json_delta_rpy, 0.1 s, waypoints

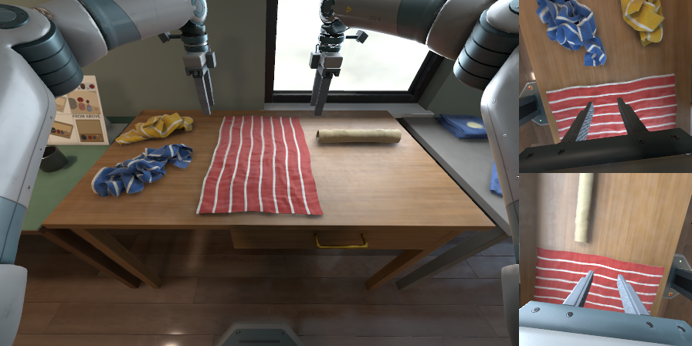R 754 -190 1021, 0 0 -100, -100 0 0, 56. L 758 174 1021, 0 0 -100, 100 -1 0, 56. Base. Head 0 45. Camera 138 0 1330, 70 0 -71, 0 -100 0

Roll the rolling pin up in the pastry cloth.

{"right": {"position": {"x": 7.1, "y": 0.5, "z": -42.8}, "rotation": {"roll": 0.0, "pitch": -0.2, "yaw": -0.4}}, "left": {"position": {"x": 7.0, "y": -0.3, "z": -42.9}, "rotation": {"roll": 0.2, "pitch": -0.1, "yaw": -0.2}}, "base": {"forward": 0.0, "left": -0.2, "turn_left": 0.0}, "head": {"pan": 0.0, "tilt": -0.9}}
